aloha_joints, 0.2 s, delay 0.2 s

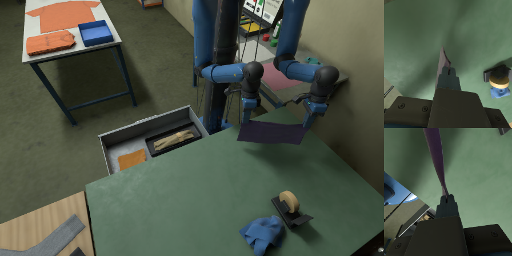R joints -16 -3 127 -5 -112 -52, 417 -136 346, 22 -2 -98, 89 -40 21, 3. L joints -15 13 108 -2 -108 80, 523 107 346, 22 -2 -98, 89 -40 21, 3. Torso joints 800. Base. Camera 882 -561 1007, -59 22 -78, 33 94 2
[-0.257, 0.223, 1.879, -0.037, -1.886, 1.404, 0.03, -0.281, -0.057, 2.223, -0.083, -1.956, -0.915, 0.03, 0.800, 0.000, 0.000, 0.000]

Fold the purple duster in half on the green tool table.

[-0.369, 0.280, 1.800, -0.056, -1.852, 1.324, 0.06, -0.200, -0.158, 2.330, -0.072, -1.948, -0.815, 0.06, 0.800, 0.000, 0.000, 0.000]
